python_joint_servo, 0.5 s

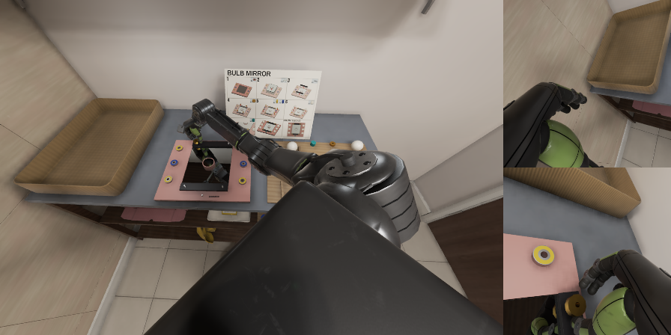R joints 45 16 -17 57 26 -62 -5, 664 -254 43, -1 0 -100, 99 16 -1, 35, tips 13 21 124, 23 71 125, 6 71 125, -10 40 65, -21 39 59. L joints 114 62 -73 111 86 -97 48, 442 273 450, 0 0 -100, -100 0 0, 96, tips 15 12 123, 21 -106 124, 4 -106 125, -13 -107 122, -28 -104 102. Torso joints 460. Base. Head -44 55. Camera 76 -51 618, 41 -40 -82, -69 -72 0
right.servo_j([0.784, 0.284, -0.301, 0.998, 0.460, -1.079, -0.080])
right.gripper.move(0.035)
right.move_thumb(0.013, 0.021, 0.124)
right.move_index(0.023, 0.071, 0.125)
right.move_middle(0.006, 0.071, 0.125)
right.move_ring(-0.010, 0.040, 0.065)
right.move_little(-0.021, 0.039, 0.059)
left.servo_j([1.996, 1.085, -1.280, 1.940, 1.510, -1.696, 0.838])
left.gripper.move(0.096)
left.move_thumb(0.015, 0.012, 0.123)
left.move_index(0.021, -0.106, 0.124)
left.move_middle(0.004, -0.106, 0.125)
left.move_ring(-0.013, -0.107, 0.122)
left.move_little(-0.028, -0.104, 0.102)
torso.move(0.460)
base.move(0.000, 0.000, 0.000)
head.move(-0.768, 0.961)

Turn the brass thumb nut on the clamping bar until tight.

right.servo_j([0.693, 0.315, -0.295, 1.165, 0.464, -1.133, -0.049])
right.gripper.move(0.032)
right.move_thumb(0.015, 0.023, 0.124)
right.move_ring(-0.010, 0.041, 0.066)
left.servo_j([1.997, 1.083, -1.280, 1.940, 1.510, -1.696, 0.839])
head.move(-0.765, 0.961)
